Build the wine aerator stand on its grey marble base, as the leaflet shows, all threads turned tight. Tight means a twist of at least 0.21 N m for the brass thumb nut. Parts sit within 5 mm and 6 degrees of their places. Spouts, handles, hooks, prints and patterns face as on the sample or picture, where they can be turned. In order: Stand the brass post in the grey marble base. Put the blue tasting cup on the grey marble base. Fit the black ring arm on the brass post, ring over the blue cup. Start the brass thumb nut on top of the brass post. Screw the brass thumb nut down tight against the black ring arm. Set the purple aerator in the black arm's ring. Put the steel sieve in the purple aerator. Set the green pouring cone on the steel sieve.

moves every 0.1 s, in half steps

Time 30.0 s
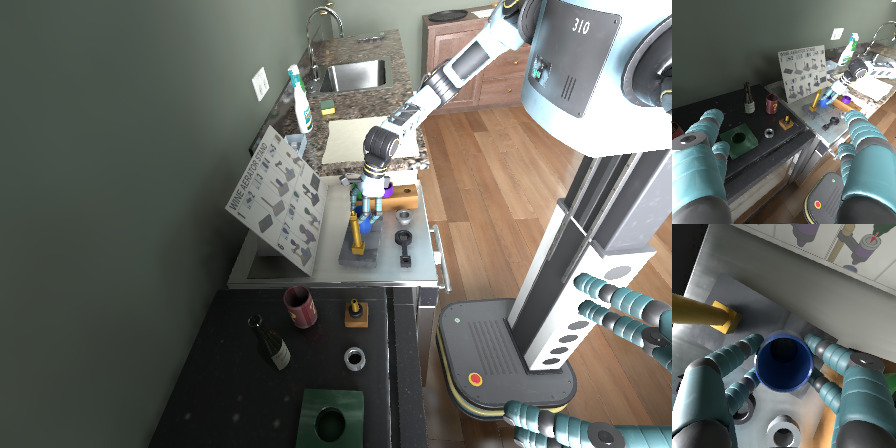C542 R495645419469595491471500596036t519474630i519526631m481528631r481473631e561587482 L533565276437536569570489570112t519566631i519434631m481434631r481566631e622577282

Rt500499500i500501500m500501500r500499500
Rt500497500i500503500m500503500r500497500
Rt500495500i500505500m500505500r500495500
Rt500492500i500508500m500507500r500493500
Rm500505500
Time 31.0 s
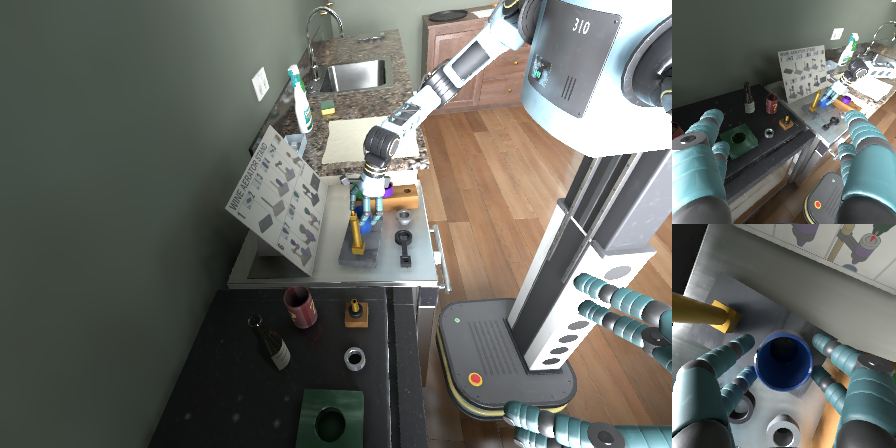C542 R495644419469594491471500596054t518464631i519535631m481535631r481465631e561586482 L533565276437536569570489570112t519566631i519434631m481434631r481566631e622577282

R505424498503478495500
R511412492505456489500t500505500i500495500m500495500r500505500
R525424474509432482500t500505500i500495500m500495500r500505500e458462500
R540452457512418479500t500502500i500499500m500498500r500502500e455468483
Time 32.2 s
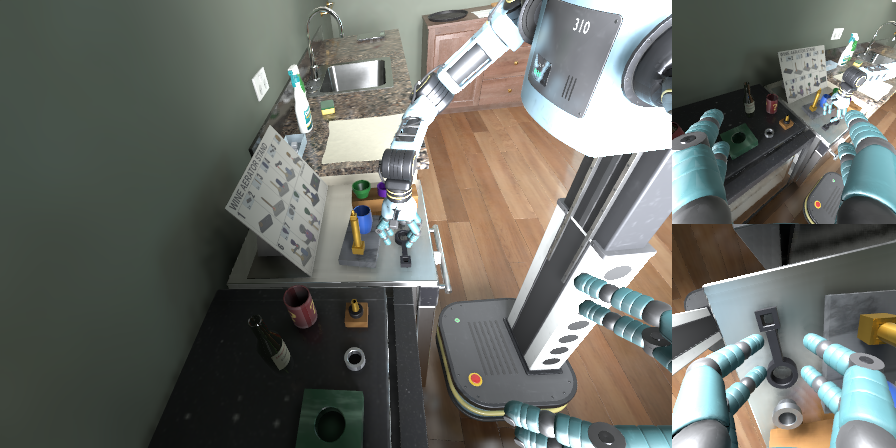C542 R518649393499600496403500525037t518474631i519527631m481526631r481474631e551585464 L533565276437536569570489570112t519566631i519434631m481434631r481566631e622577282

R517532482510464498500
hold
hold
hold
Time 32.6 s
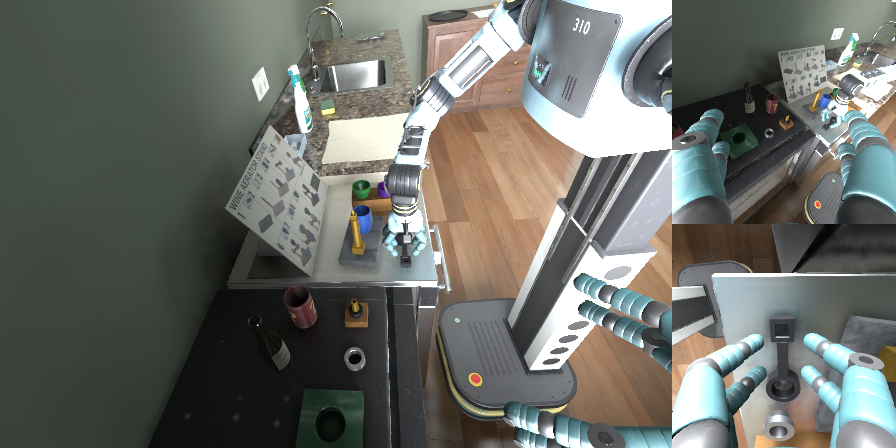C542 R520653390500600500400500510037t518474631i519527631m481526631r481474631e550585460 L533565276437536569570489570112t519566631i519434631m481434631r481566631e622577282

hold
hold
R504512500
R504526500
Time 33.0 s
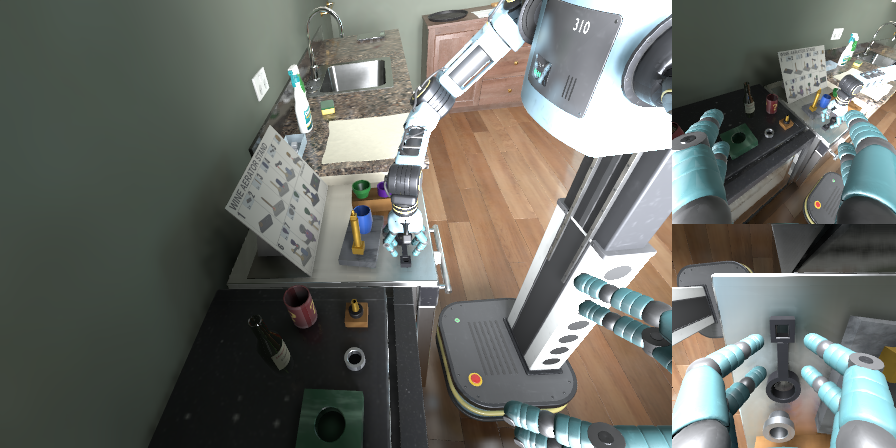C542 R520654390500600500401500510037t518474631i519527631m481526631r481474631e550586460 L533565276437536569570489570112t519566631i519434631m481434631r481566631e622577282

R504534500
R504534502t500505500i500494499m500496500r500504500
R504530502
R503524504t500505500i500495500m500496500e500500496
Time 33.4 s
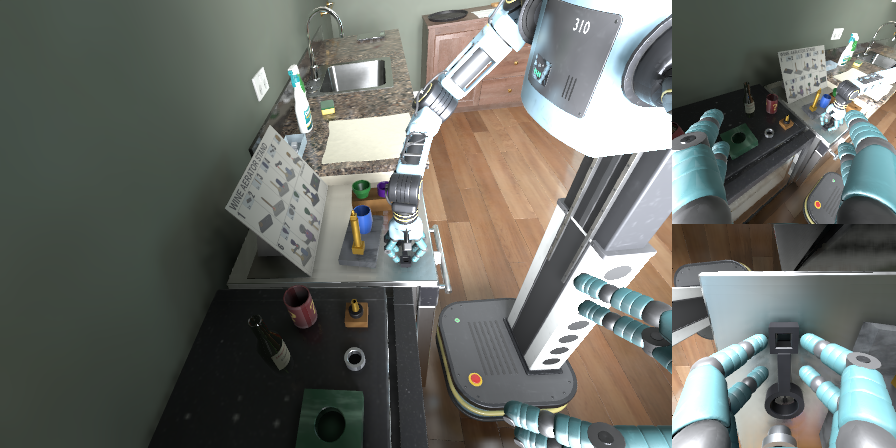C542 R521660390500600500400500510029t518478631i519523631m481523631r481476631e552587458 L533565276437536569570489570112t519566631i519434631m481434631r481566631e622577282

R502514501497498501500t500505500i500496500m500496500r500504500
Rt500505500i500496500m500496500r500504500
Rt501500500i500498500m500496500
R501500503500500500500t500499500i500501500m500496501r500504501
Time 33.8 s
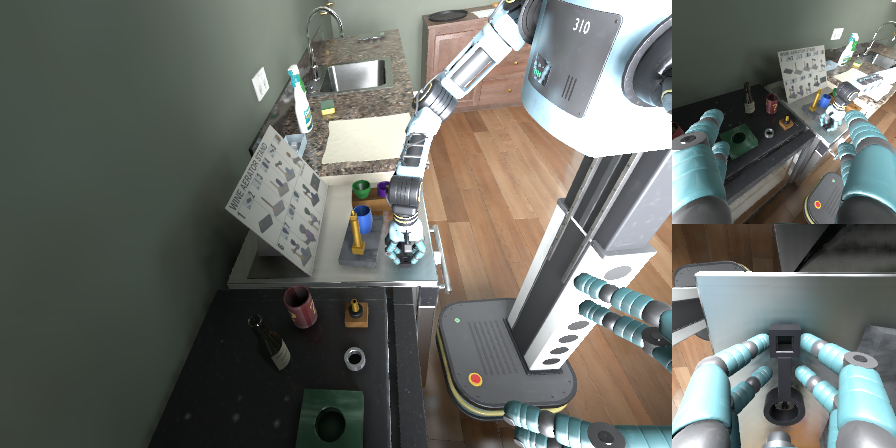C542 R521661390500600499400500509026t519480631i519522631m481519631r481480631e551587458 L533565276437536569570489570112t519566631i519434631m481434631r481566631e622577282

Rm500496501r500504501
Rm500496500r500504500
Ri500499500m500494500r500505500
Ri500499500m500494500r500506500
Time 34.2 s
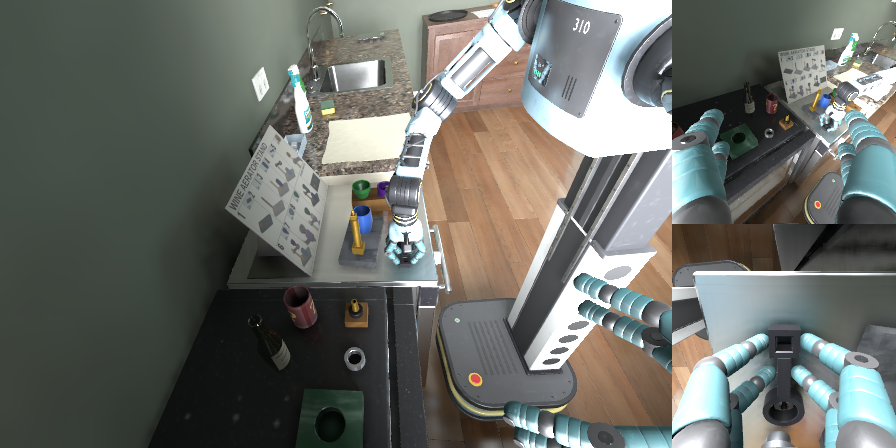C542 R520661390500600500400500509027t518479631i519522631m481514631r481485631e551587458 L533565276437536569570489570112t519566631i519434631m481434631r481566631e622577282

Rm500495500
Rt500501500i500499500m500498500r500501500
Rt500512496i500483494m500483492r500516492
Rt500522491i500468485m500469481r500530482
R502486501t500528486i500460476m500461471r500539472
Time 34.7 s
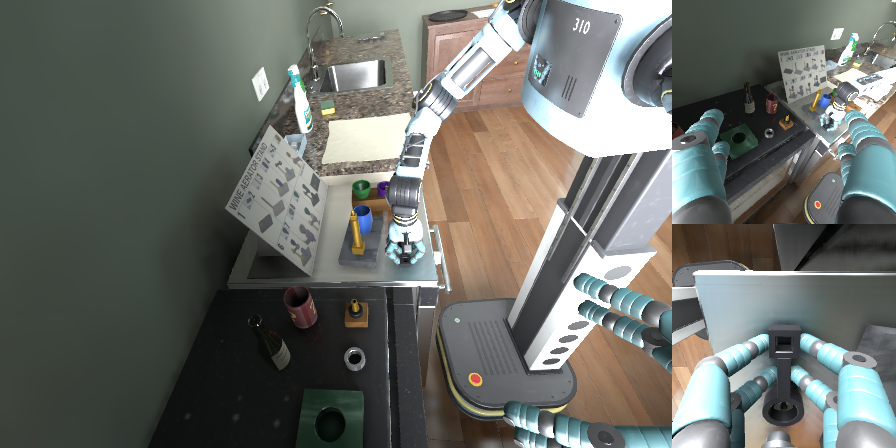C542 R521661390500600500400500509022t518482630i519520631m481512631r481488631e551587458 L533565276437536569570489570112t519566631i519434631m481434631r481566631e622577282

R502462501500502500500m500462472r500537473
R499430502t500526487r500537474
R495400506500504500500t500525487
R485382508500506500500
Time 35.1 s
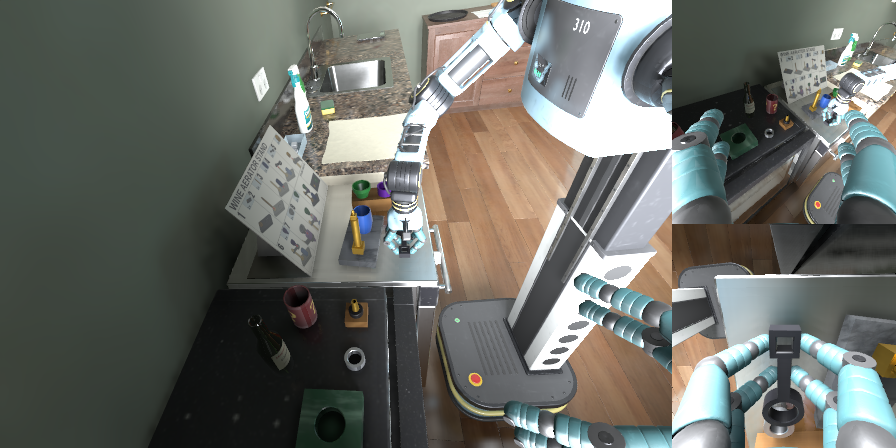C542 R520651390500600500401500510021t518482630i519519631m481511631r481488630e550585460 L533565276437536569570489570112t519566631i519434631m481434631r481566631e622577282

R476374513500508500500
R461374517500508500500e466456511
R448380522501508498500e463450507
R432390527501508498500
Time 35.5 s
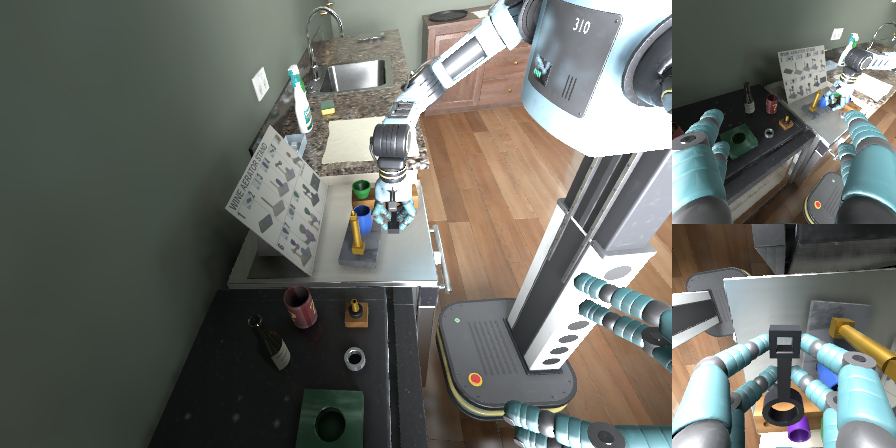C542 R512628393500600499401500516021t518482630i519520631m481511631r481488630e545578463 L533565276437536569570489570112t519566631i519434631m481434631r481566631e622577282

R418400532
R410414537500506500500
R407432538500508500500
R418460532502508501500
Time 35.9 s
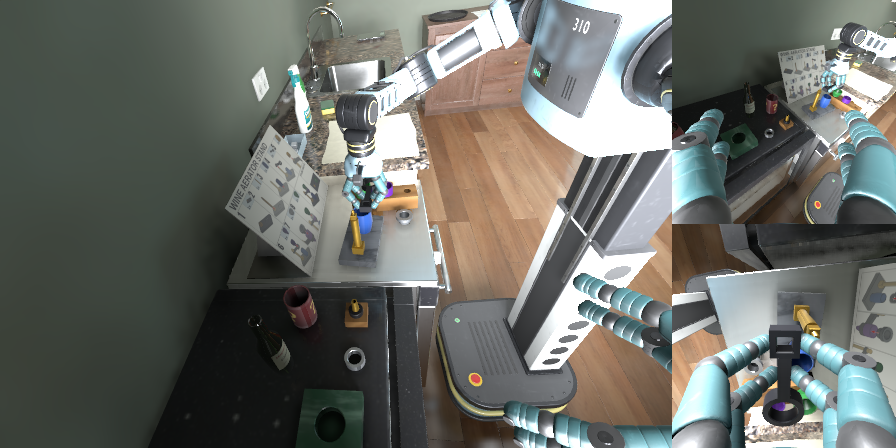C542 R497614399501600499402501520021t518482630i519520631m481511631r481488630e539570463 L533565276437536569570489570112t519566631i519434631m481434631r481566631e622577282

R442496524502508501500
R466516515
R485516508
R496506505499502502500
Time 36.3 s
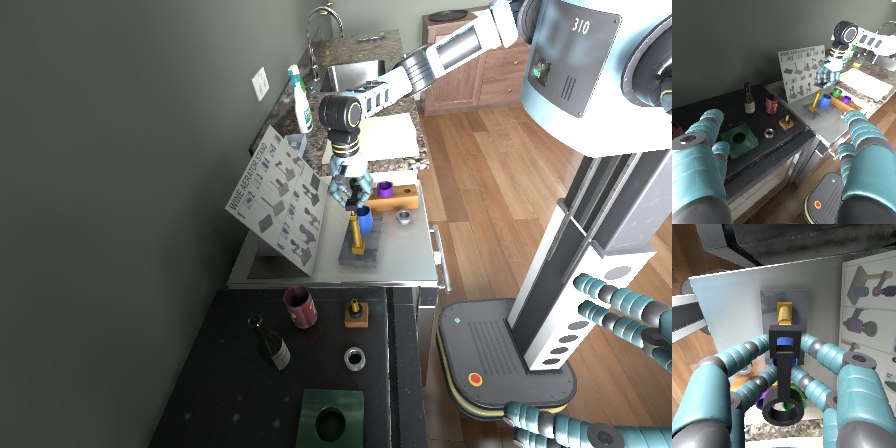C542 R490616401501600500403501523021t518482630i519520631m481511631r481488630e538568461 L533565276437536569570489570112t519566631i519434631m481434631r481566631e622577282

hold
hold
R504506502501498503500
R503514504502496505500
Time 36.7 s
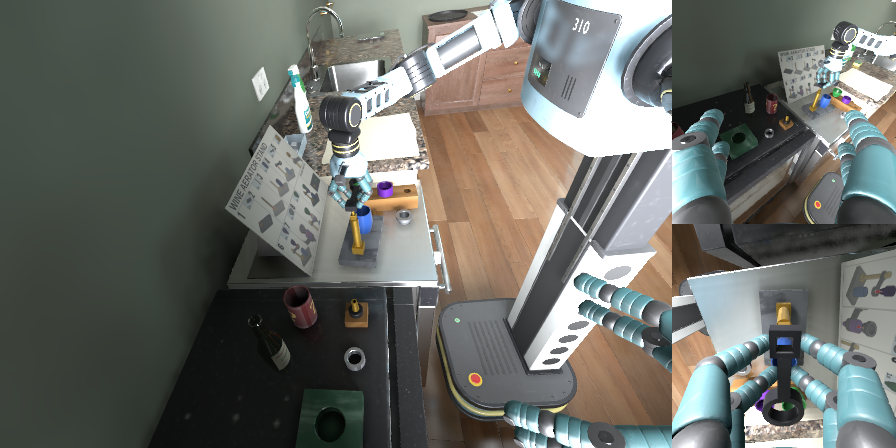C542 R490616401500600500403500523021t518482630i519520631m481511631r481488630e538568461 L533565276437536569570489570112t519566631i519434631m481434631r481566631e622577282

R503522504
R503528504
R503530504
R504530502
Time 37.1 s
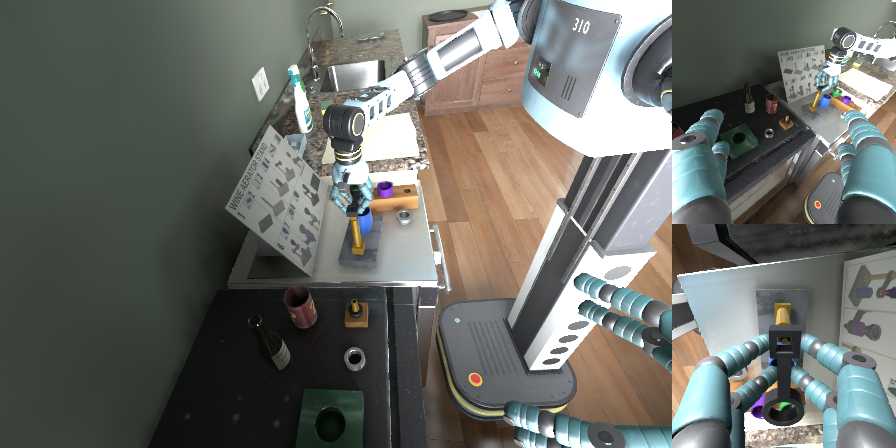C542 R490621401498600501402498521021t518482630i519520631m481511631r481488630e539569461 L533565276437536569570489570112t519566631i519434631m481434631r481566631e622577282

R504528502
R504526502
hold
hold
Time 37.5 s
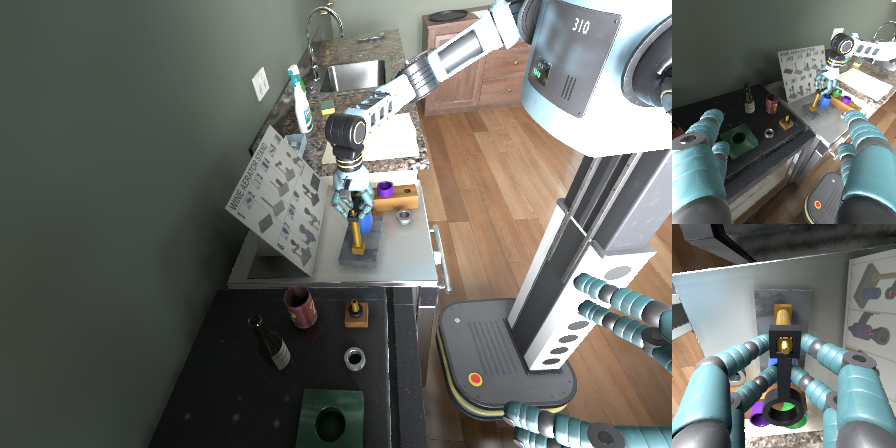C542 R490625401498600501402498521021t518482630i519520631m481511631r481488630e540571461 L533565276437536569570489570112t519566631i519434631m481434631r481566631e622577282

hold
Rt500519492i500469484m500470481r500529483
R501500503t500507498i500488496m500489495r500511496
Rt500499500i500501500m500501500r500499500
Rt500497500i500503500m500503500r500497500
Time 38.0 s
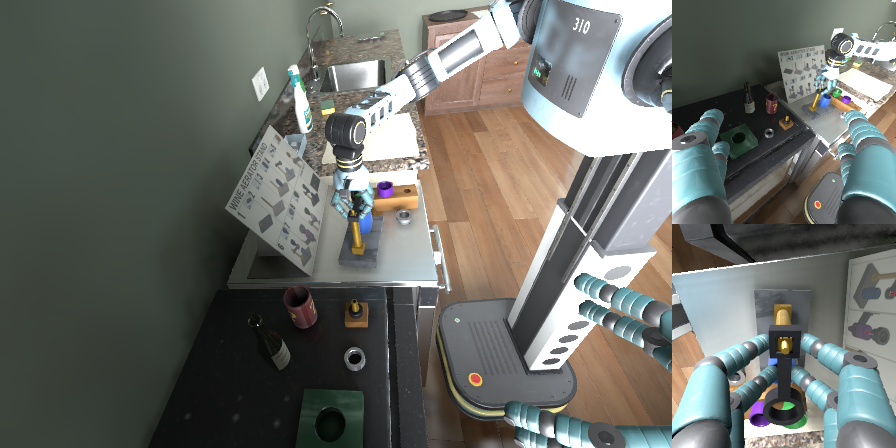C542 R490625401498600500402498521023t518481630i519521631m481513631r481487631e540571461 L533565276437536569570489570112t519566631i519434631m481434631r481566631e622577282

Rt500495500i500505500m500505500r500495500
Rt500491501i500509500m500515500r500486500
R502500501t500491501i500507500
Rt500497501i500502500m500510500r500490500
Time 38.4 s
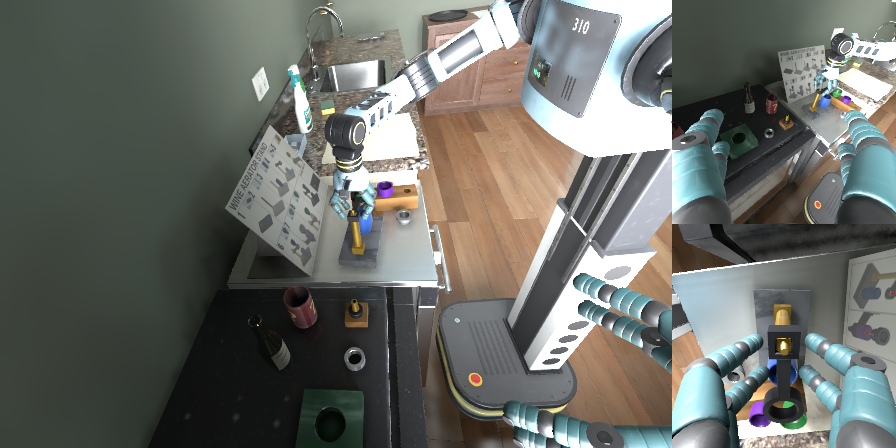C542 R490625401498600501402498521040t518472631i519528631m481526631r481475631e540571461 L533565276437536569570489570112t519566631i519434631m481434631r481566631e622577282

Rm500503500r500496500
hold
R504496502
R504478502
R503454504t500501500m500498500r500501500
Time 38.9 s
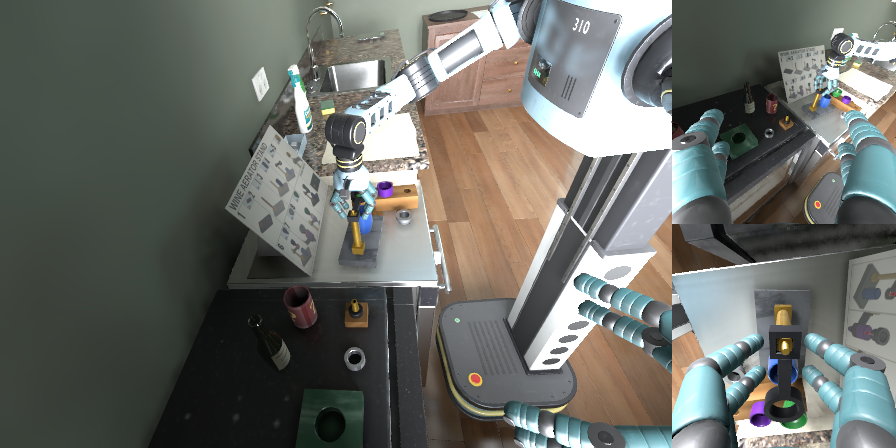C542 R490625401498600501402498521038t518473631i519527631m481527631r481473631e540571461 L533565276437536569570489570112t519566631i519434631m481434631r481566631e622577282

R507430514i500499500m500499500e488472516
R513418528500498500500
R525432558500496500500
R537456586501494498500
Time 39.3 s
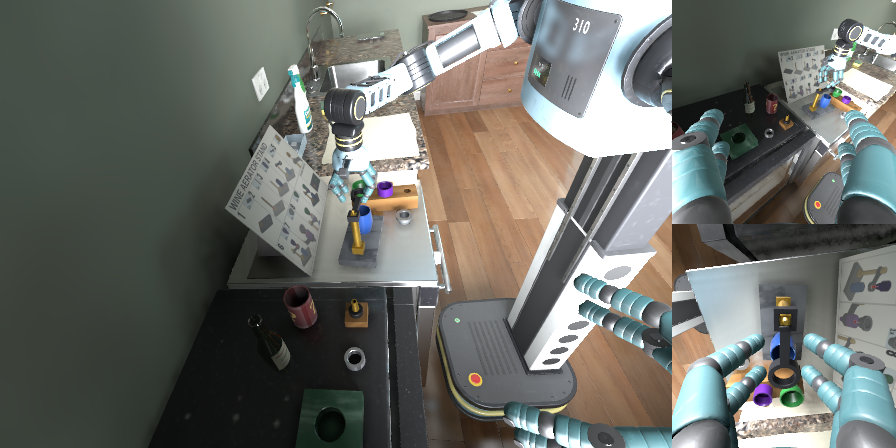C542 R492612405497600500402497520036t518474631i519527631m481526631r481474631e539567466 L533565276437536569570489570112t519566631i519434631m481434631r481566631e622577282

R546488608
R549514616499496497500
R551534617
R549546616501496498500
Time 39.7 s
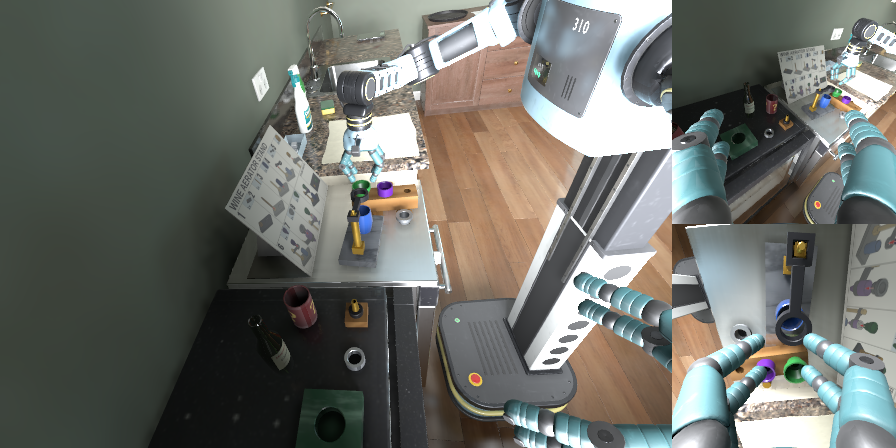C542 R499613424498600500402498518036t518474631i519526631m481526631r481474631e547569484 L533565277437536569570489570112t519566631i519434631m481434631r481566631e622577282

R548554613
R547556611501498498500
R548560609501498498500
R548560609e575478571
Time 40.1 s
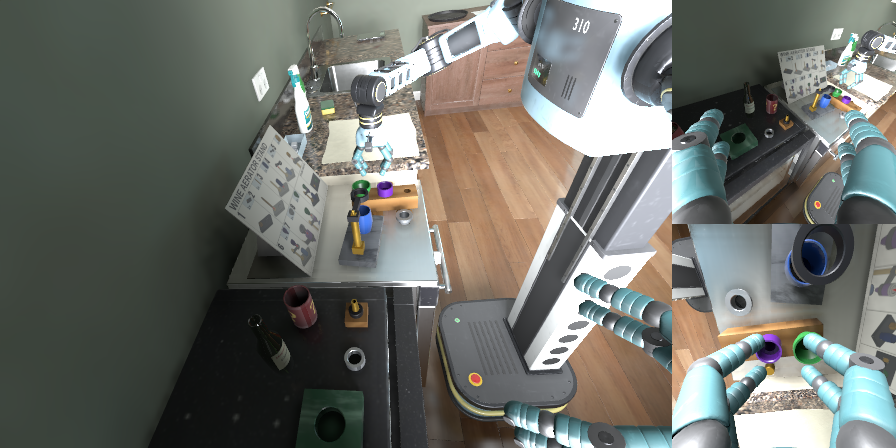C542 R507622443498600500401498516036t518474631i519526631m481526631r481474631e560569499 L533565276437536569570489570112t519566631i519434631m481434631r481566631e622577282

R546562608501498498500
R545564605
R544570603499498497500
R542574599500496500500
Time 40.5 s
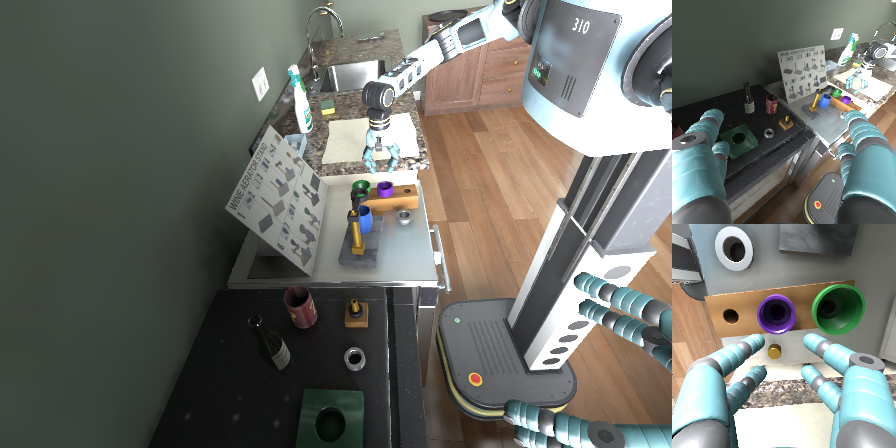C542 R515634461499600500401499515036t518474631i519526631m481526631r481474631e573564509 L533565277437536569570489570112t519566631i519434631m481434631r481566631e622577282

R539580591500496500500
R536584583500496500500
R526578561
R519566540500498500500
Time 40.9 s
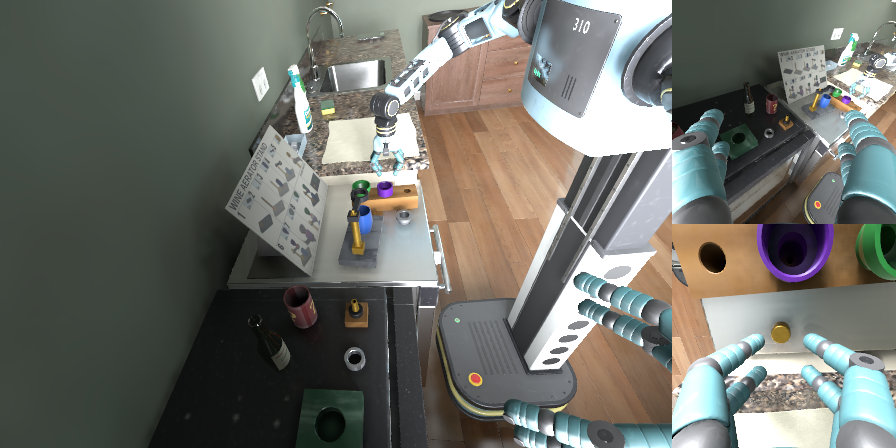C542 R520648475500600500401500513036t518474631i519526631m481526631r481474631e580562512 L533565277437536569570489570112t519566631i519434631m481434631r481566631e622577282

R509542518
hold
hold
hold
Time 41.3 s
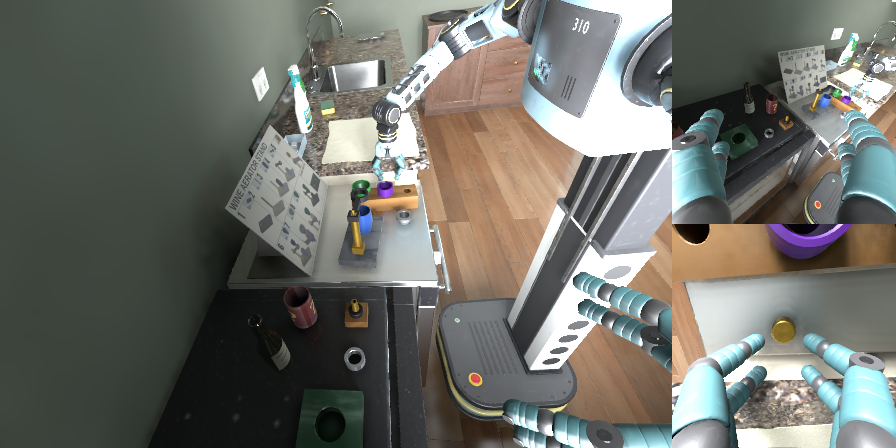C542 R521653477500600500401500512036t518474631i519526631m481526631r481474631e581564512 L533565277437536569570489570112t519566631i519434631m481434631r481566631e622577282

hold
R502518501500498500500
R502536501503498499500t500505500i500495500m500494500r500505500
R502544501i500490500
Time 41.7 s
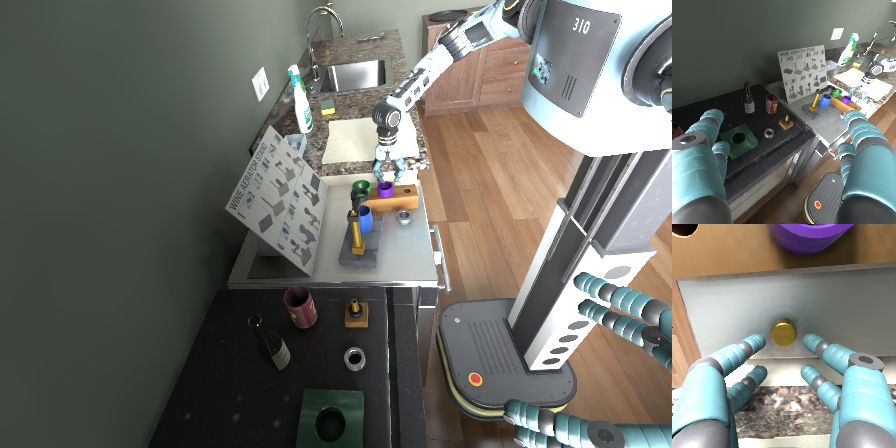C542 R521657477500600500401500512032t518476631i519525631m481524631r481476631e580565511 L533565277437536569570489570112t519566631i519434631m481434631r481566631e622577282

R501536498t500505500i500495500r500505500
R502522501t500506500i500495500m500494500r500505500
R502510501t500501500i500501500r500505500
Rt500501500i500499500m500498500r500501500
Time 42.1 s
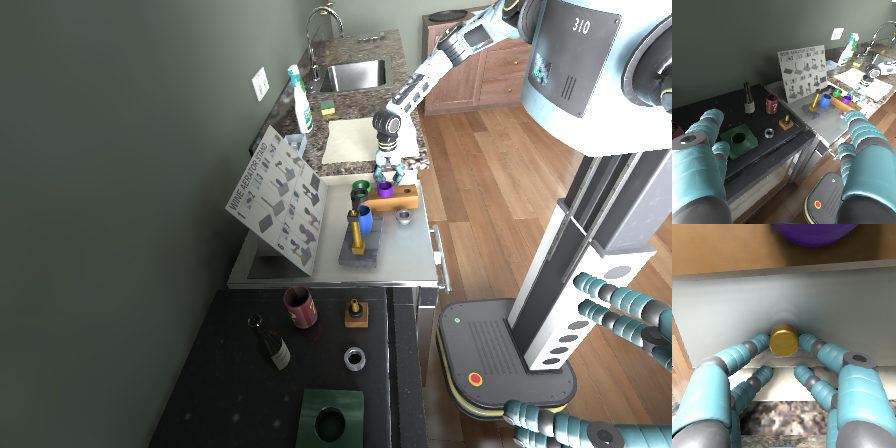C542 R521661477500600501401500511025t518479632i519521631m481518631r481481631e579568510 L533565277437536569570489570112t519566631i519434631m481434631r481566631e622577282

Rt500510496i500485494m500486494r500513495
Rt500518493i500472488m500475488r500524489
Rt500520491i500470486m500474486r500526487
Rt500517493i500474489m500486493r500514493
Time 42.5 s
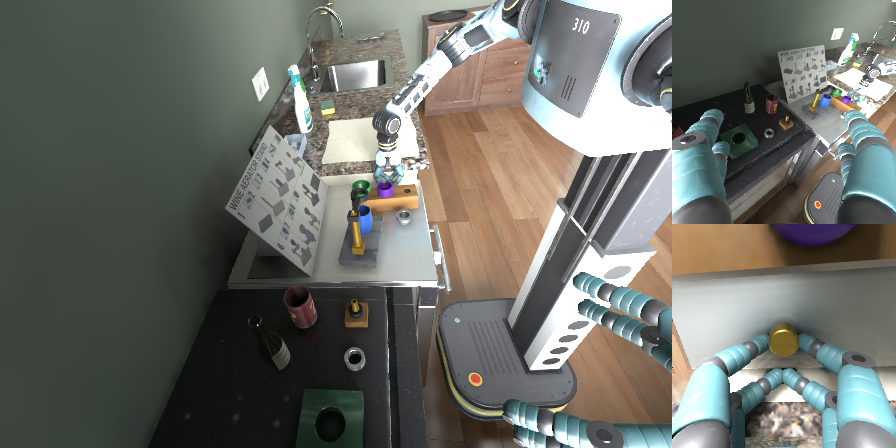C542 R521661477500600501401500511021t518481630i519519630m481505626r481493626e579568510 L533565277437536569570489570112t519566631i519434631m481434631r481566631e622577282

Rt500510497i500484495m500499500r500502500
Rt500506499i500489497m500504502r500497502
R502494501500498500500i500489497r500496502
R502474501500486500500i500489497m500503501
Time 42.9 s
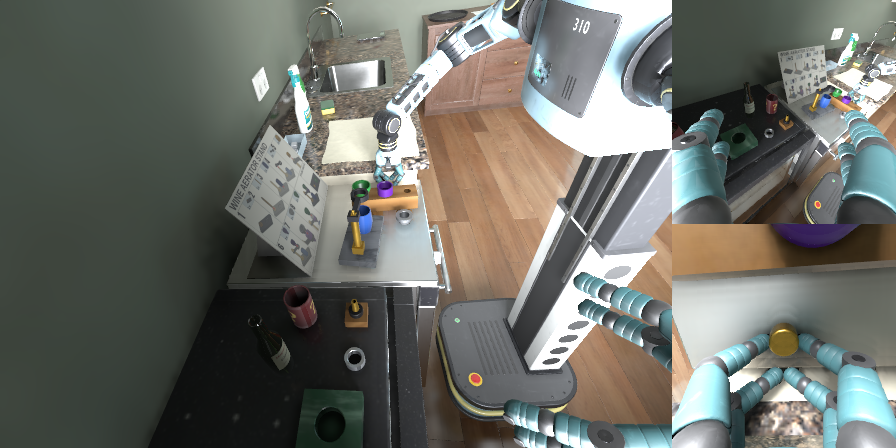C542 R521660477500600501401500511023t518481631i519520631m481508628r481491628e579568510 L533565277437536569570489570112t519566631i519434631m481434631r481566631e622577282

R499448497500470500500t500506498i500490497m500502501r500497501
R497418488500444500500m500502501
R493400477498422499500
R489392462498408499500t500507498i500488497m500499500r500501500
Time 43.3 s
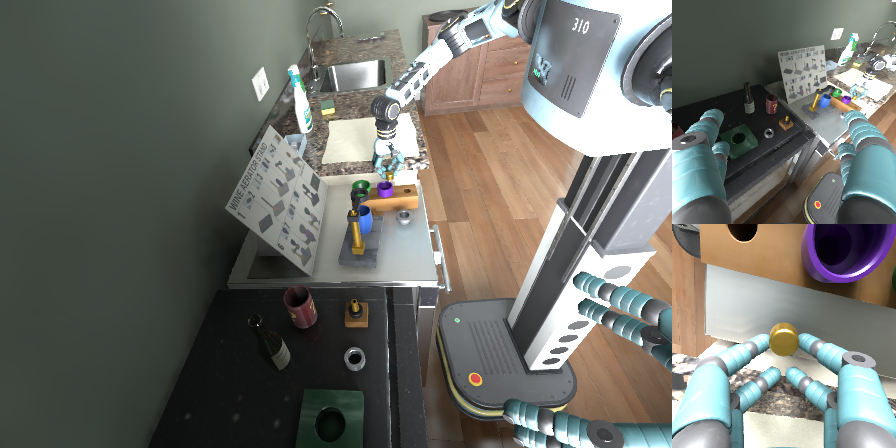C542 R520649476500600501401500483023t518481631i519520631m481509628r481489629e580563512 L533565277437536569570489570112t519566631i519434631m481434631r481566631e622577282

R483396448500402500500t500508498i500487496m500497499r500503499
R473402430500400500500t500509497i500485495m500496498r500505498e460490490
R467410416501400498500t500510497i500484494m500495498r500505498
R462420402501404498500i500483494m500496498r500504498
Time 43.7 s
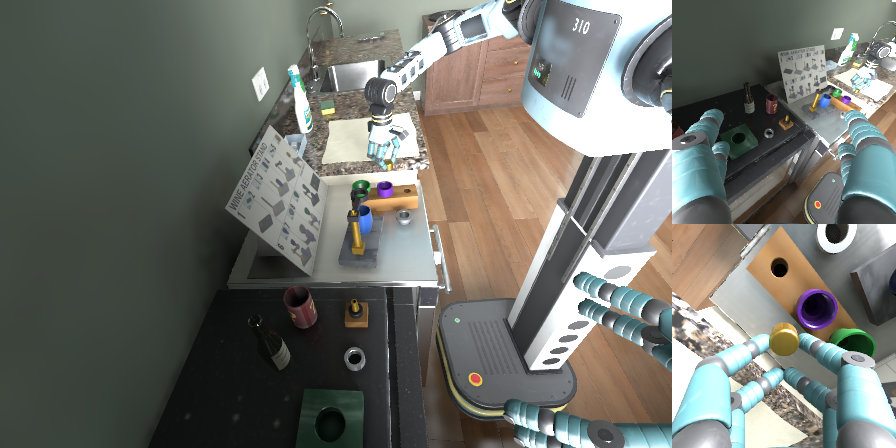C542 R515630463500600501433500426022t518481631i519520631m481506627r481492627e574560511 L533565277437536569570489570112t519566631i519434631m481434631r481566631e622577282

R460430393500408500500i500484494m500498499r500502499
R458440387500414500500t500509497
R456446382500418500500i500485495m500499500r500501500
R455454379500420500500i500486495
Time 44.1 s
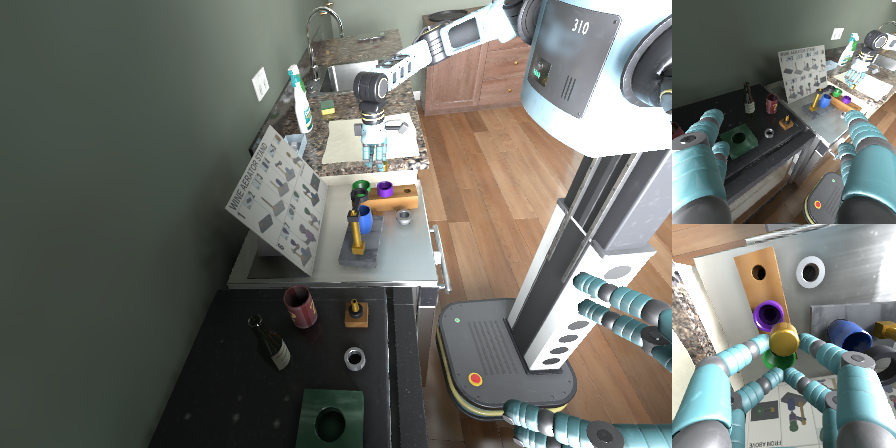C542 R508620443500600501478501402022t518481631i519520631m481506627r481492628e560564502 L533565277437536569570489570112t519566631i519434631m481434631r481566631e622577282

R454458378498420499500
R454462378498426499500t500508498m500499500r500500499
R454464377499432502500
R454468377499434502500m500500499e427480392
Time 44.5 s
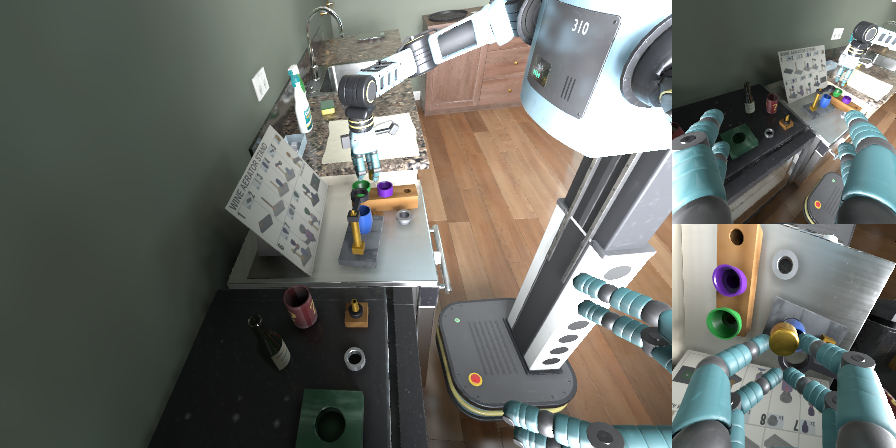C542 R499614421500600500522500402022t518481631i519519631m481506628r481491627e546564485 L533565276437536569570489570112t519566631i519434631m481434631r481566631e622577282

R454470377499430502500i500487495
R454480381497420501500r500500501
R456490386497412501500i500486495
R463504405497406501500t500509497i500485495m500498500r500502500
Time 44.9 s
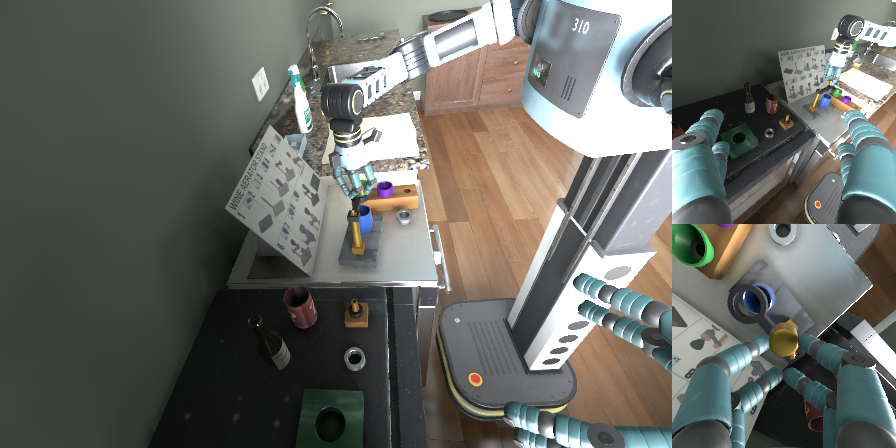C542 R491611400501600500565499424022t518481631i519519631m481507627r481491628e536560466 L533565276437536569570489570112t519566631i519434631m481434631r481566631e622577282

R471518426499406502500
R482528454499416502500
R491530476499430502500i500486495m500499500r500501499
R497522492497456501500
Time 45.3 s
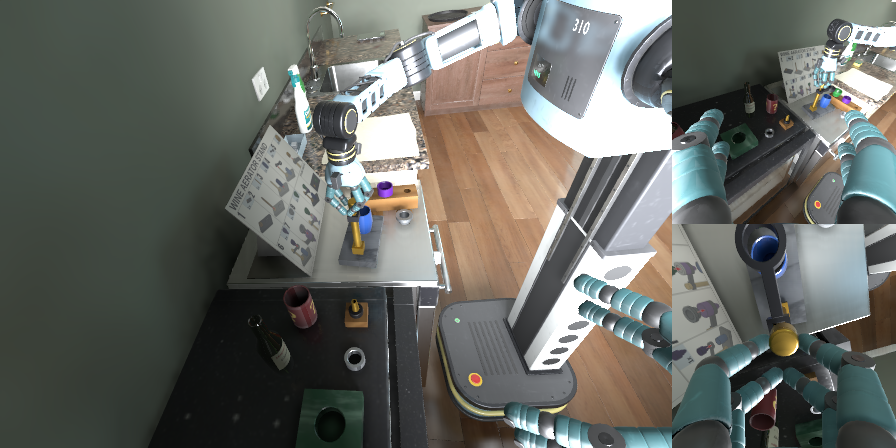C542 R488615392501600500593499463022t518481631i519519631m481506627r481492628e533559454 L533565276437536569570489570112t519566631i519434631m481434631r481566631e622577282

Rt500508498i500487496m500501500
Rr500500499
R503500504499500502500r500500501
hold
